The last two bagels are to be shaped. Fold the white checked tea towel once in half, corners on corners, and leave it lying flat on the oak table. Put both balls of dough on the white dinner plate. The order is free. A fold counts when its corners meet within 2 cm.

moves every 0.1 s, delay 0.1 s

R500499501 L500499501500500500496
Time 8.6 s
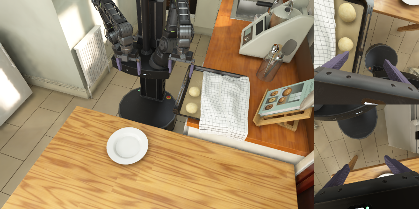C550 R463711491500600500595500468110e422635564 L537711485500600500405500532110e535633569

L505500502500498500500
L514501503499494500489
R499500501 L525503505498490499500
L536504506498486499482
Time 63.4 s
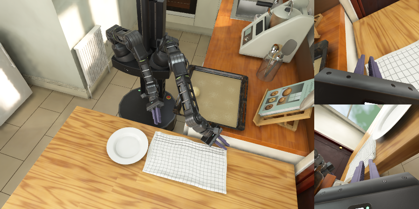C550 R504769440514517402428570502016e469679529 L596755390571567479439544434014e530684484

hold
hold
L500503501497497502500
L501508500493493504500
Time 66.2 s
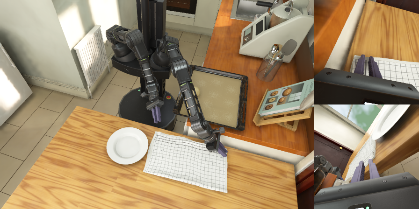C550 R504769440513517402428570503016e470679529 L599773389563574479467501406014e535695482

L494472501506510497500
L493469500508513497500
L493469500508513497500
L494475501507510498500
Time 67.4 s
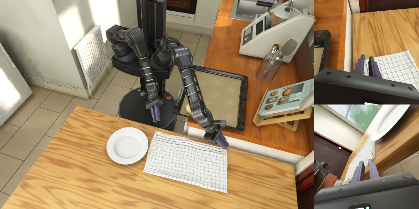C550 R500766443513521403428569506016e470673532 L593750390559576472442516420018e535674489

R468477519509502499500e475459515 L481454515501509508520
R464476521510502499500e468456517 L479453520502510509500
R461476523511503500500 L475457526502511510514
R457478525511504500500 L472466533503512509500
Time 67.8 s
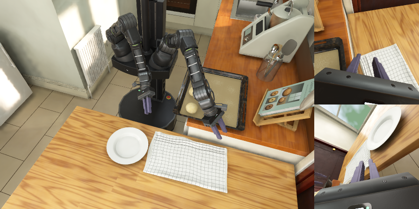C550 R485756452510535407429568518016e456654540 L584731398543583466429509431047e540655503

R455480526511504499500 L470476539505512507513
R454484525512504499500 L469487544506512506500
R454486525511504499500 L468494548505512506511
R454487525511505500500 L469498550505512506500
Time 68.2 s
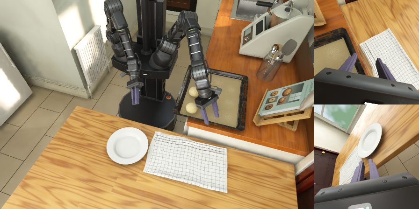C550 R466749463505550414432565533016e437640553 L571724417529589465416506446069e545642523

R455487524511505500500e463482540 L469499549506511506511
R456488523511504499500e464487542 L470500549506511506500
R458489523510504499500 L470500547505511506505
R467491519508503500500 L477500537504509505500
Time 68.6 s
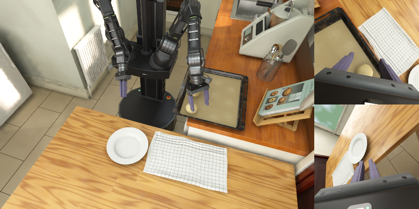C550 R447743473501563422435559547016e420634571 L557724437516593467408502462084e549638541

R478493512506502500500 L485500526504506503500
R489497505 L492500514
R496499501
hold
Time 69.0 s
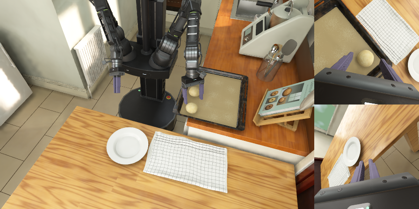C550 R441742476500567426436557552016e415634577 L553724444511594469406501467084e551637546

hold
R500499501 L500500501500500501500
hold
L499505501
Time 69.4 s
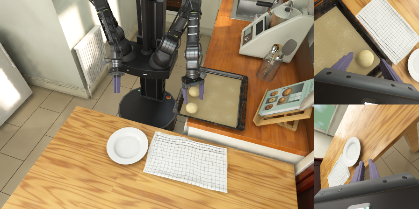C550 R441742476499567426436557552016e415634577 L553724444511595469406500467084e551637546

L499515501
L499524500
L499529500
L500529501
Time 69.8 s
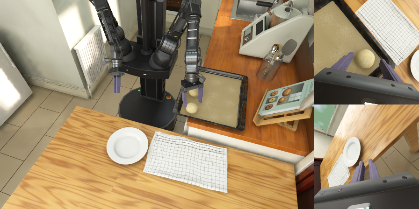C550 R441742476499567426436557552016e415634577 L553734444511595469406500467084e550637543

L500524501
L499515501
L499506501
L500500501
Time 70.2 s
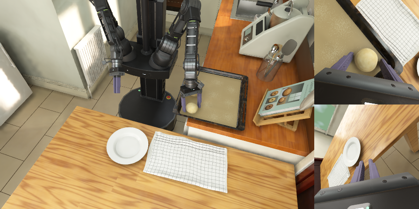C550 R441742476499567426436557552016e415634577 L553742443511595469406500467084e549638539

hold
L499499501500500500497
L499499501500500500496
hold
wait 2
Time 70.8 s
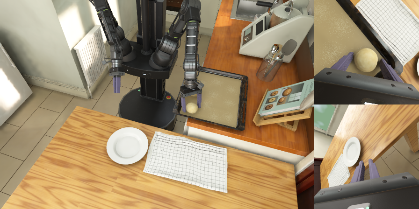C550 R441742476499567426436557552016e415634577 L553742444511595469406500467080e549638539

L500499501500500500497
hold
L500499501500500500497
hold
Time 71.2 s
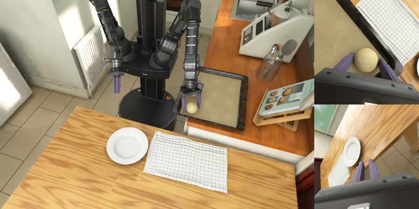C550 R441742476499567426436557552016e415634577 L553742444510595469406500467074e549638539

L500499501500500500497
hold
L499499501500500500497
hold
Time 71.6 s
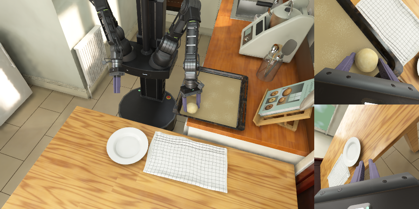C550 R441742476499567426436557552016e415634577 L553742444510595470406500467068e549638539

L499499501499500500497
hold
L500499501500500500497
hold
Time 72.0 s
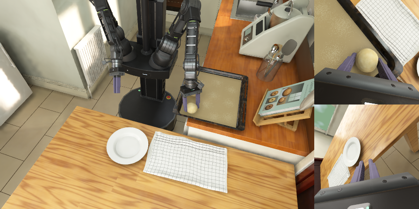C550 R441742476499567426436557552016e415634577 L553742444510595469406499467062e549638539

hold
hold
L500499501500500500497
L500499501500500499496
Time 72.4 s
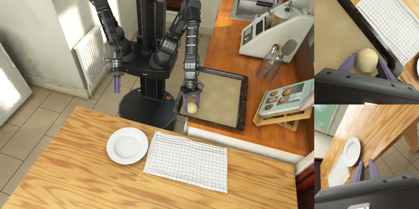C550 R441742476499567426436557552016e415634577 L553742444510595469406500467060e549638539

hold
L499499501
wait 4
L499500500
hold
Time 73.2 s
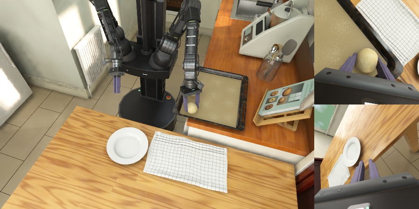C550 R441742476499567426436557552016e415634577 L553742443511595469406500467059e549638539

hold
L500499501
L500497501
L500485501
L497472500
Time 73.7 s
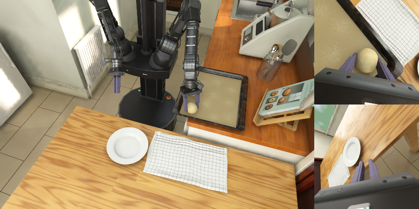C550 R441742476499567426436557552016e415634577 L553741443511595470406501467059e549638540

L486467494500503500500
L473470487500506500500
L462482481500508500500
L455494478500510500500
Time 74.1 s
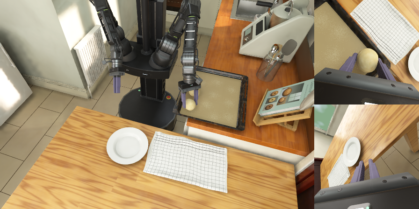C550 R441742476499567426436557552016e415634577 L545728439509594469404500472059e548638539

L452499477500510500497
L453499477499510500496
L453500477499510501509
L453502477499510501500
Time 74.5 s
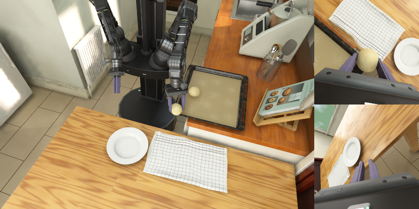C550 R441742476499567426436557552016e415634577 L525728428505595468401500487056e541640527

L453504477499511500497
L454507478499511500500
L455512478500510500497
L455515478500509500497
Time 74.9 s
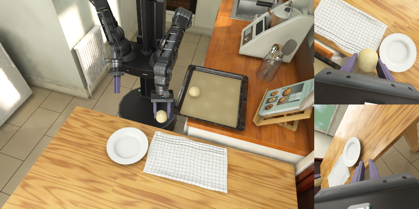C550 R441742476499567426436557552016e415634577 L502732417499595468400500505053e532645514

L457518479499509501500
L459521480499509501500
L460523480499509500500
L460524480499509500500
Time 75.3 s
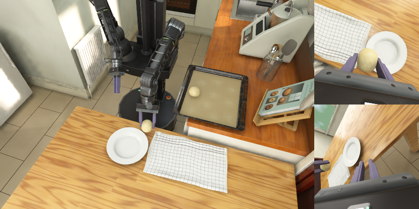C550 R441742476499567426436557552016e415634577 L485741408495595469401500517051e522654502

L459524480499509501500
L460524480499509501500
L461524481499508500500
L464522482498508500500
